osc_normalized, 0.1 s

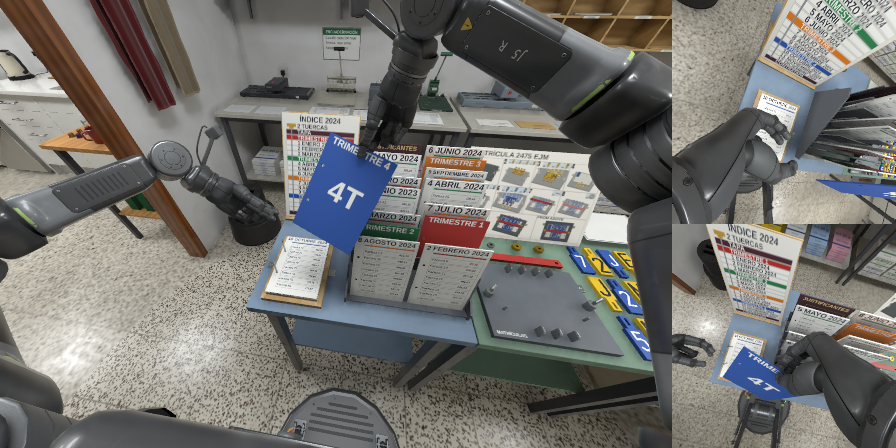R 485 19 388, -43 39 -81, 84 -15 -52, 0, tips 15 42 124, 23 54 125, 6 54 125, -10 42 56, -22 42 51. L 457 231 226, -21 -91 -36, -60 -17 78, 33, tips 15 -23 125, 24 -71 125, 6 -71 125, -10 -40 66, -21 -39 60. Base. Head 8 45. Camera 74 14 599, 70 10 -71, 14 -99 0

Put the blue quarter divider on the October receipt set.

[-0.034, 0.041, -0.055, 0.034, 0.056, -0.021, 1.00, 0.000, 0.000, 0.000, 0.000, 0.000, 0.000, 0.000, 0.000, 0.000, 0.000, 0.000, 0.000, 0.000, 0.000, 0.000, 0.000, -0.046, 0.084, -0.041, -0.065, -0.080, 0.31, 0.000, 0.000, 0.000, 0.000, 0.000, 0.000, 0.000, 0.000, 0.000, 0.000, 0.000, 0.000, 0.000, 0.000, 0.000, 0.000, 0.000, 0.000, 0.000, 0.000]
